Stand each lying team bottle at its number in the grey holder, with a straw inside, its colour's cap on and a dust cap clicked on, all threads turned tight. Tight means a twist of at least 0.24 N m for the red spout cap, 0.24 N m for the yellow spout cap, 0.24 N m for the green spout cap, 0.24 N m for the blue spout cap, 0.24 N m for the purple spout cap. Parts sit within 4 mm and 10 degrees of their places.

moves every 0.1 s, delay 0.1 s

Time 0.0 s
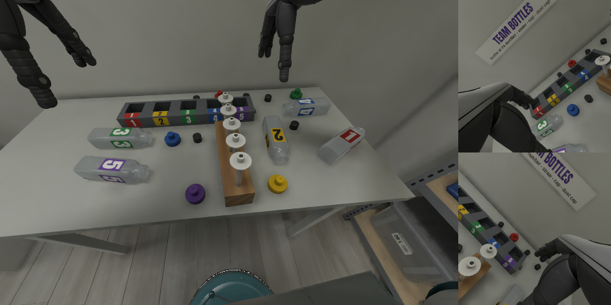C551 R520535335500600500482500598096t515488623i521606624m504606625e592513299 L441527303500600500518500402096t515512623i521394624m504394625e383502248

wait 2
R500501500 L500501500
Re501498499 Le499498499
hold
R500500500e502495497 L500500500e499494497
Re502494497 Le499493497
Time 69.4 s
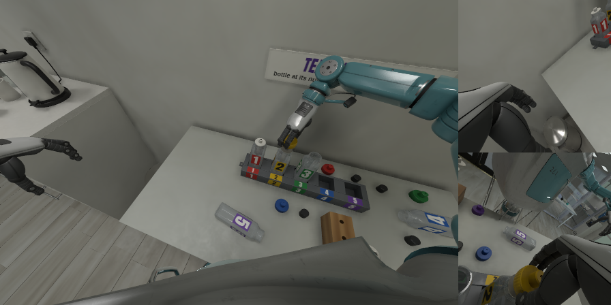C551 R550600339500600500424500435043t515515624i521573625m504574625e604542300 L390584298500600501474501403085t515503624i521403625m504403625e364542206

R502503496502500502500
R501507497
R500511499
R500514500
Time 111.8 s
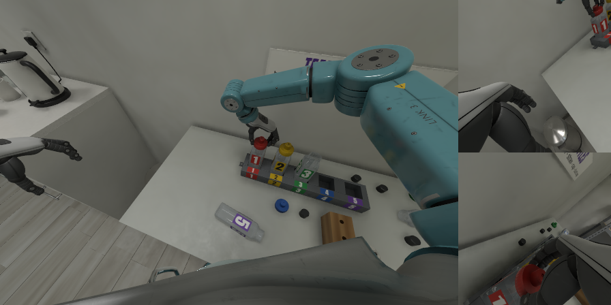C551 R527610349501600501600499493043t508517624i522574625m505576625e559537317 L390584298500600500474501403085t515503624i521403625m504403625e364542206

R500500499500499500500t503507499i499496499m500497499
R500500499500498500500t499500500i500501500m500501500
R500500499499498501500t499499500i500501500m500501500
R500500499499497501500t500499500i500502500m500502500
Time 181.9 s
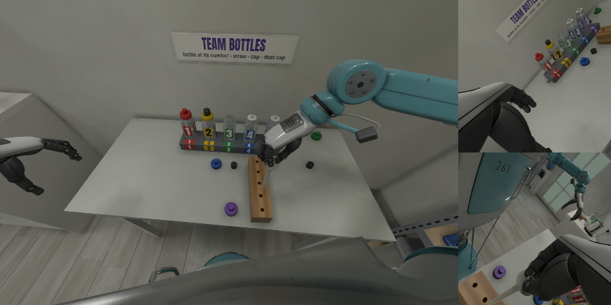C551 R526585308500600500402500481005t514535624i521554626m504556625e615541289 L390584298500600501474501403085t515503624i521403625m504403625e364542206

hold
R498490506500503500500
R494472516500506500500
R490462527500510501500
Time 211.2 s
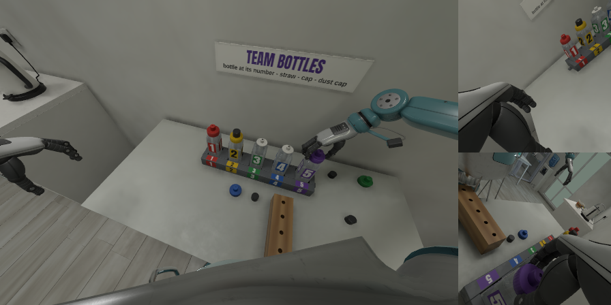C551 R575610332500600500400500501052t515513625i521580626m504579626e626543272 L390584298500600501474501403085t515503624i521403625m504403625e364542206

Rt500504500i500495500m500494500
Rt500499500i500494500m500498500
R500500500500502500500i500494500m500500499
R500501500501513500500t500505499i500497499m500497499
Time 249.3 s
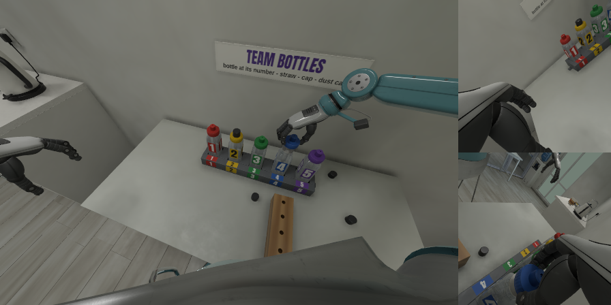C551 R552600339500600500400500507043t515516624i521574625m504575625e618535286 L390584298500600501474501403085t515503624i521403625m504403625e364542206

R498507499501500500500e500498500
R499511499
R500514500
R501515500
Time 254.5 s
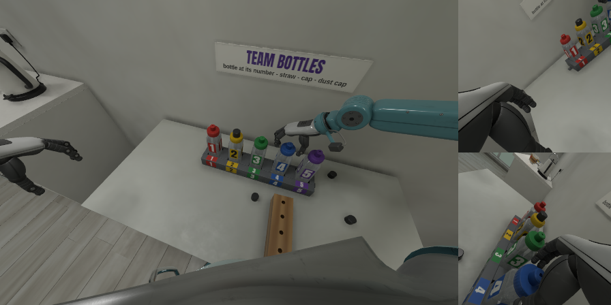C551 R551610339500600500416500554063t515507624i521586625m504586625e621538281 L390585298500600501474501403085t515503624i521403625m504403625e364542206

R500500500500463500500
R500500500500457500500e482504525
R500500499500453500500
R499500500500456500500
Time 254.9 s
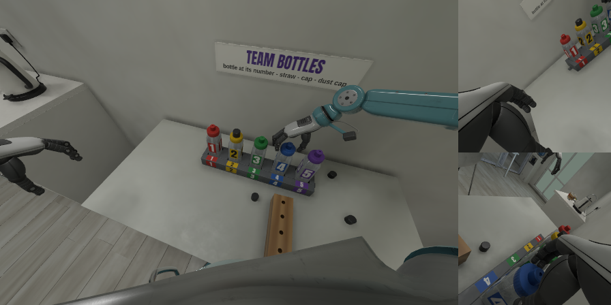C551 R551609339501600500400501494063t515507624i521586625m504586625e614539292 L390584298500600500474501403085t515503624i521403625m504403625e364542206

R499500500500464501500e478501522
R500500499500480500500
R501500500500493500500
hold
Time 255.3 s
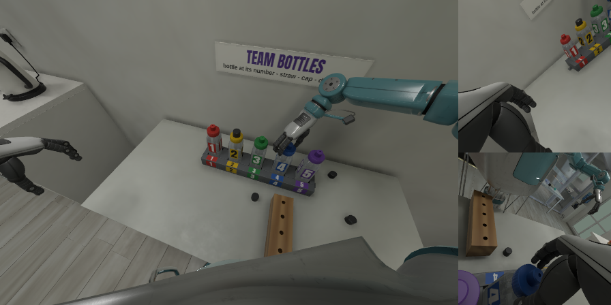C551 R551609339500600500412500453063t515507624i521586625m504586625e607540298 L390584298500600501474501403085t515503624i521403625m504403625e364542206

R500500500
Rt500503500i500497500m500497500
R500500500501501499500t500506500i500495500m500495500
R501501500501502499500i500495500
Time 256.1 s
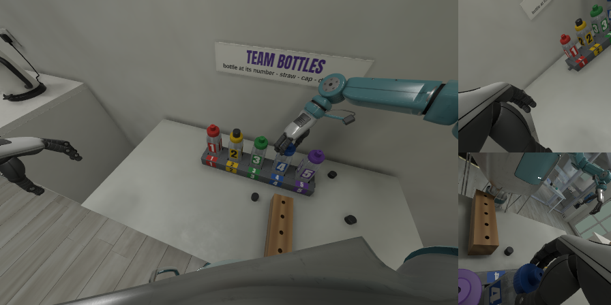C551 R552610339500600500411501454049t515514624i521578625m504578625e608540297 L390584298500600501474501403085t515503624i521403625m504403625e364542206

Rt500499500i500501500m500496500
R500500500500502500500t501505500i500497500m500499500
R500500500500513500500t501516498i500491499m500497499
R500501500500526500500t502526495i500484497m500494498
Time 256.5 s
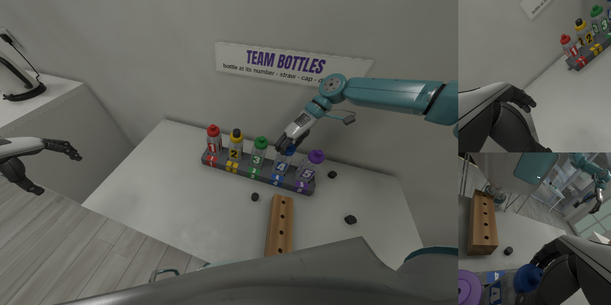C551 R552610339501600500408501462046t515516625i521576625m504576625e609540296 L390584298500600500474501403085t515503624i521403625m504403625e364542206

R500501500500538500500t502526494i499484497m500492498
R500501500500545500500t503527494i499482496m500490498e522494474
R499500500500545500500
R499500500500541500500
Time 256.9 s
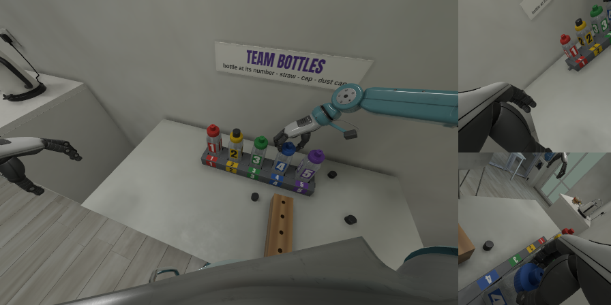C551 R552610339501600500401501514043t515517624i521575625m504576625e616538288 L390584298500600501474501403085t515503624i521403625m504403625e364541206

R500500500500535501500
R500500500500531501500
R500501500500529500500
R500501500500528500500
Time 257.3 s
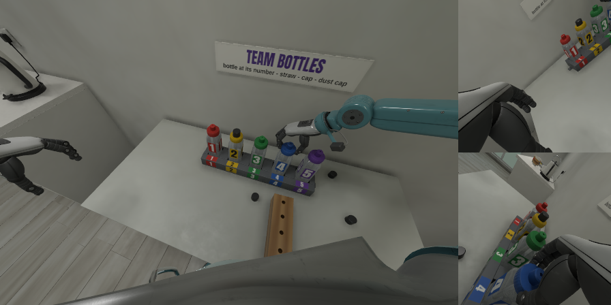C551 R551610339501600500423501564043t515517624i522575625m504576625e621537281 L390584298500600501474501403085t515503624i521403625m504403625e364542206

R500501500500530500500
R500501501500533500500
R501501501500538500500
R501501501500543500500
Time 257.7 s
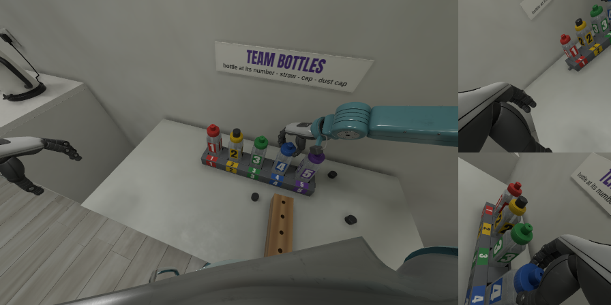C551 R551610339501600500462500592043t515517624i522575625m504576625e621538282 L390584298500600501474501403085t515503624i521403625m504403625e364542206

R500501501500547500500
R500501501500550500500
R500501501500551500500
R500501500500552500500e463502537
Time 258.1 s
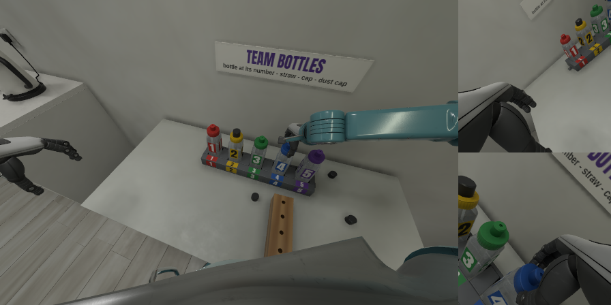C551 R551610340500600500523500597043t515517624i522575625m504576625e614540291 L390584298500600500474501403085t515503624i521403625m504403625e364542206

R501501500500552500500e460500534
R501501500499552499500
R501501500499551499500e466506523
R500502499499550500500e468498519
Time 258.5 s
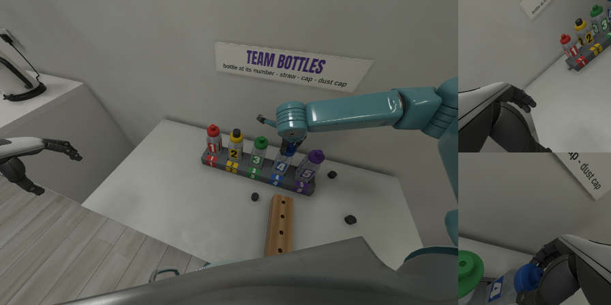C551 R552610340500600500584499554043t515517624i522575625m504576625e599542305 L390585298500600501474501403085t515503624i521403625m504403625e364542206

R500502499500544500500e472488515
R500501499500535500500e477485511
R500501500500520500500
R500501500499507500500
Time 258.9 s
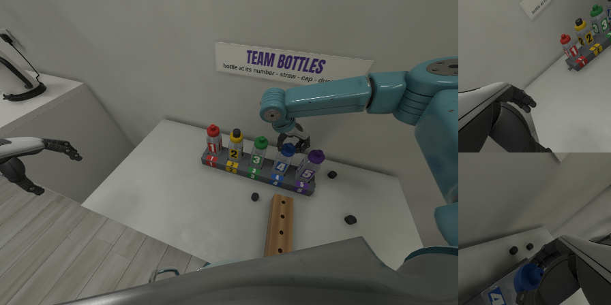C551 R552610340501600501600499497043t515517625i522575625m504576625e586538311 L390584298500600500474501403085t515503624i521403625m504403625e364542206

hold
R500501500500500500500
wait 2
R500501500500498500500t502521496i499487498m500493499
R500501500500497500500t501507499i500496499m500497499
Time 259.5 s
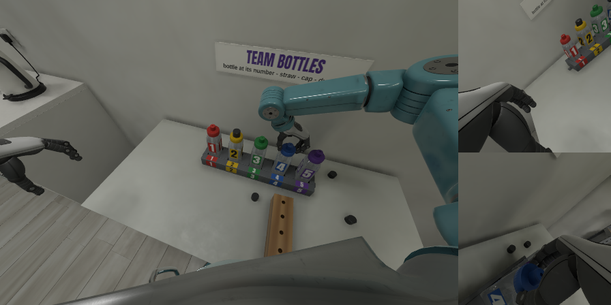C551 R552610340501600500600499496043t515517625i522575625m504576625e586538312 L390584298500600501474501403085t515503624i521403625m504403625e364542206

Rt500499500i500501500m500501500
R500501500500497500500t499499500i500501500
R500500500500487500500t499499500i500502500m500502500
R500500500500474500500t499498500i500502500m500503500e510491495
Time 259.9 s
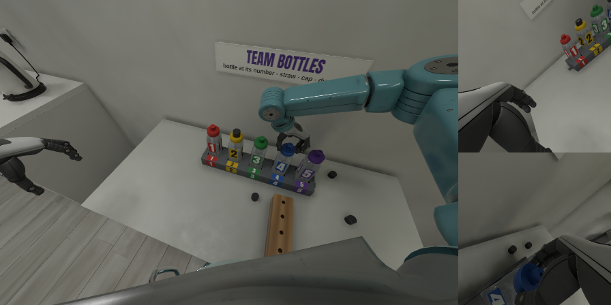C551 R552610340501600500600499502047t516514625i522577625m504577625e587537311 L390584298500600501474501403085t515503624i521403625m504403625e364542206

R500500500500460500500t500495500i500506500m500506500
R500500500500451500500t500492500i500508500m500508500
R500500500500448500500t500495500e531491481
R499500500500447500500
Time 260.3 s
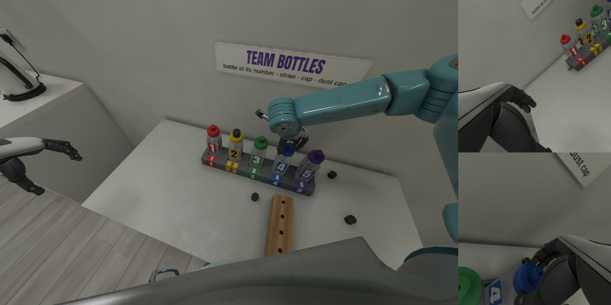C551 R552610340501600500586499552057t515510625i522582625m504583625e594535308 L390585298500600501474501403085t515503624i521403625m504403625e364542206

R499500499499447500500e542504468
R499499499499447500500
R500499500500448500500e541511459
R500499500500449501500
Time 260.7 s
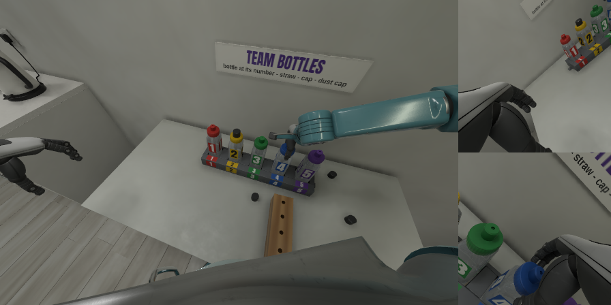C551 R551610340501600500513500599063t515508625i522586625m504586625e614536291 L390585298500600501474501403085t515503624i521403625m504403625e364542206

R501500500500452501500
R501500501500457501500e516503477
R501500501500463500500
R501499501500467500500e503504494
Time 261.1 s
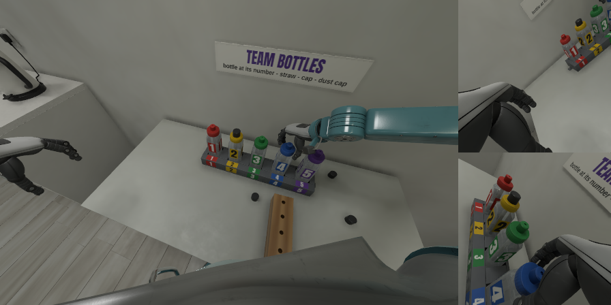C551 R551610339501600500454501589063t515508625i522586625m504586625e621537282 L390584298500600501474501403085t515503624i521403625m504403625e364542206

R500499501500471500500
R501500500500473500500
R500500500500472500500
R500500500500470500500
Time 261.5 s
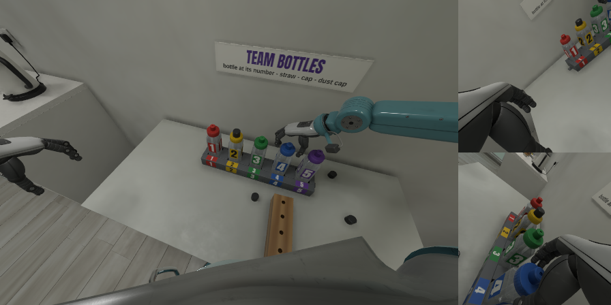C551 R551610339501600500417501556063t515508625i522586625m504586625e621538282 L390584298500600501474501403085t515503624i521403625m504403625e364542206

R500501500500465500500
R500500500500459500500
R500500500500452500500
R500500499500449500500e474503531
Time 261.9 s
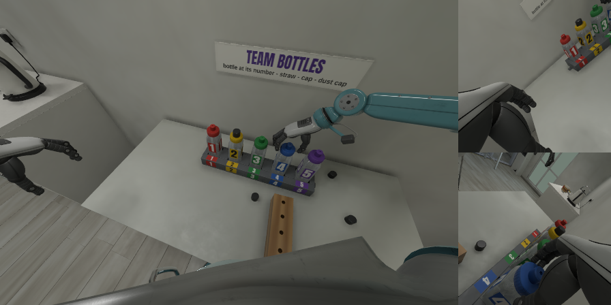C551 R552610340501600500400501504063t515508625i522586625m504586625e615540290 L390584298500600501474501403085t515503624i521403625m504403625e364542206

R499500499500455500500
R500500500500464500500
R500500500500479500500
R500500500
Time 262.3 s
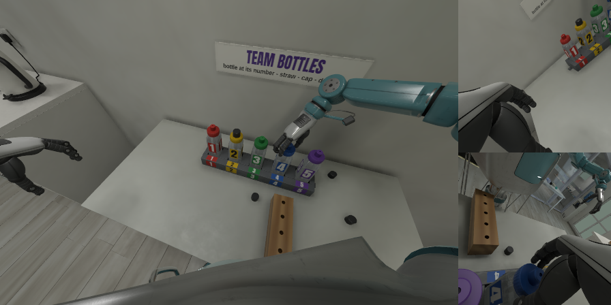C551 R552610339500600501413501450063t515508625i522586625m504586625e607541298 L390584298500600501474501403085t515503624i521403625m504403625e364542206

R501500500500499499500
hold
hold
R499500500500501501500t500503500i499497500m500497500
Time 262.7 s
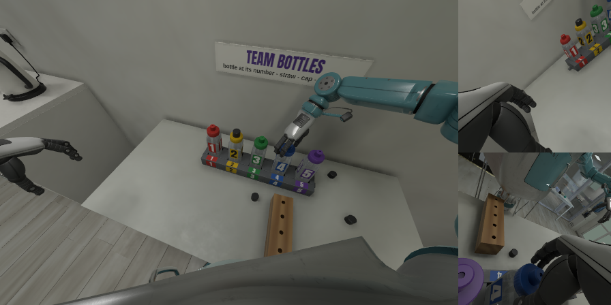C551 R552610339501600500417501444063t515508625i522586625m504586625e606541299 L390584298500600501474501403085t515503624i521403625m504403625e364542206

R499500500499501501500t500505500i499495500m500495500
Rt500505500i500495500
Rt500504500i500495500m500495500
Rt500504500i500495500m500495500
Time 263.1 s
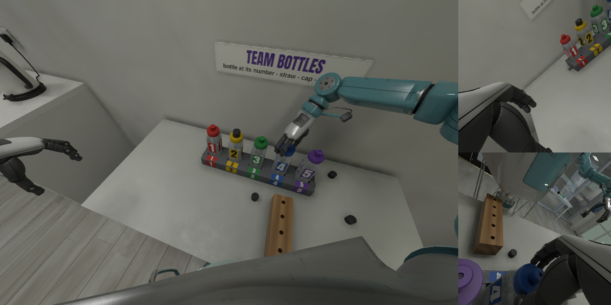C551 R551610339500600499417500445054t515512625i521581625m504581625e605541300 L390584298500600501474501403085t515503624i521403625m504403625e364542206

Ri500495500m500495500
Rt500504500i500495500m500495500
R500500500500502500500t500499500i500499500m500495500
R500501500500513500500t500501500i500499500m501500500
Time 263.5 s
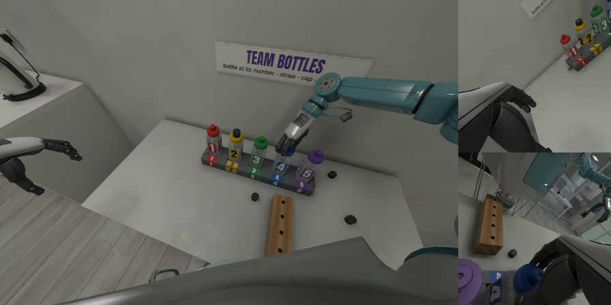C551 R551610339500600499416500445047t515514625i521576626m504576625e606541299 L390584298500600501474501403085t515503624i521403625m504403625e364542206

R500501500500526500500t501511498i500494499m500498499e518496483
R501501500500539500500t501522496i500487497m500495498
R500500500500547500500t502528494i499483496m500492498
R500500500500548500500e523493472
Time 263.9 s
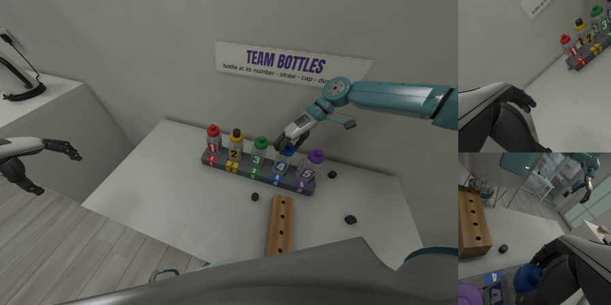C551 R551610339501600500401500486044t515516624i522575625m504576625e615540290 L390584298500600500474501403085t515503624i521403625m504403625e364542206

R500500501500545500500t503527494i499483496m500490498
R500500501500539500500
R499500500500534501500
R499500500500531500500
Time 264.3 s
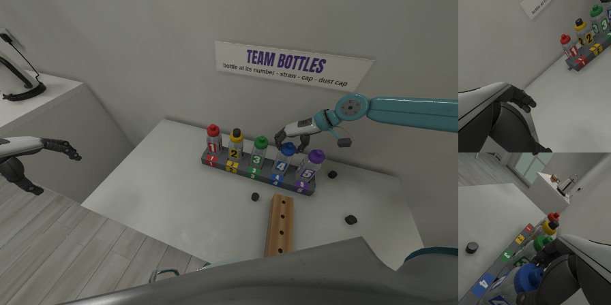C551 R551610340501600500409501542044t514516624i521575625m504575625e620537283 L390584298500600501474501403085t515503624i521403625m504403625e364542206

R500500500500530500500
R500500500499531500500
R500500500499533500500
R500500501500538500500
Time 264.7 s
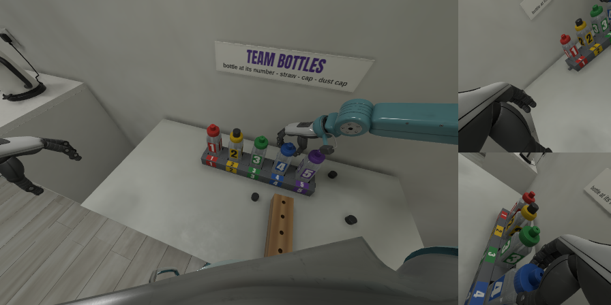C551 R551610339500600499441501581044t514516624i521575625m503575625e621538281 L390584298500600501474501403085t515503624i521403625m504403625e364542206

R501500501500543500500
R501501501500548500500
R500501501500552499500
R500501501499553499500
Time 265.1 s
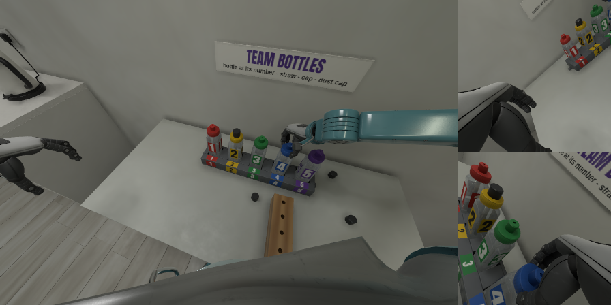C551 R551610340499600500502500600044t514516624i521575625m503575625e614540291 L390584298500600501474501403085t515503624i521403625m504403625e364542206

R500501501499553500500e462502538
R501501500499553499500t504527494
R501500499499553499500e462503529
R500500499499553499500
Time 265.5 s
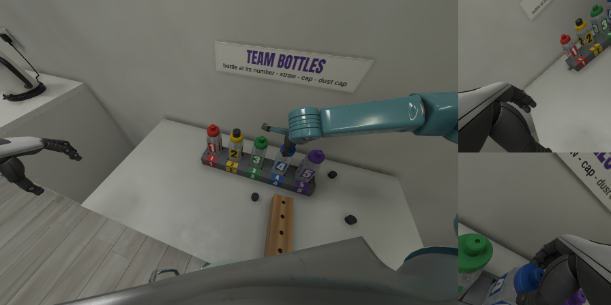C551 R552611340499600501572500569044t515516624i521575625m503575625e599542304 L390584298500600500474501403085t515503624i521403625m504403625e364541206

R500501499498551499500e466500520
R500501499498542500500e472490515
R500500499499531500500e480487510
R500500498499518500500t512526494i497483496m501489497
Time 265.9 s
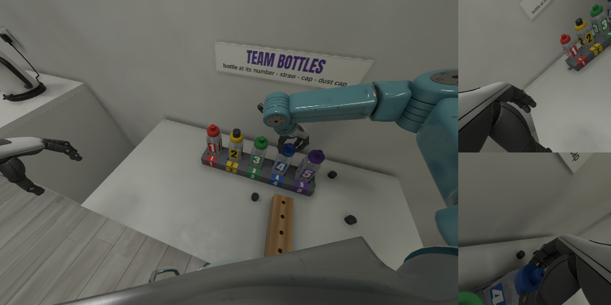C552 R552611340500600500599500511043t508517624i523574625m504576625e588540311 L390585298500600500474500403085t515503624i521403625m504403625e364542206

R499500498t515526494
hold
Rt517526494i497482496
Rt514520497i498487498m499492498
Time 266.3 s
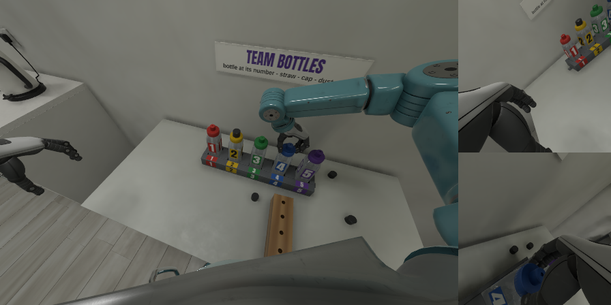C551 R552611340500600500600500501042t507518624i523574625m505576625e587539311 L390584298500600500474501403085t515503624i521403625m504403625e364542206

R499499499500500501500t504507499i499495499m500497499
R500499499500499501500t499500500i500501500m500501500
Rt499499500
R499497500t500498500i500501500m500502500
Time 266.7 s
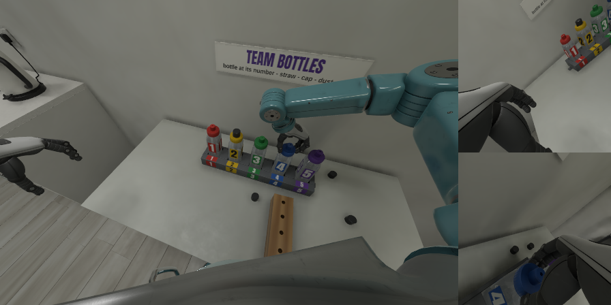C551 R552611340500600500600500503045t507516624i524576625m505577625e587539311 L390584298500600501474501403085t515503624i521403625m504403625e364542206

R500484500t500498500i500502500m500503500e498483500
R502471500500500500500t502495500i499506500m500506500e499467498
R510464499499497500500t505492500i498509500m500507500e509465492
R520465498499495500500t506494501i498507500e521475486
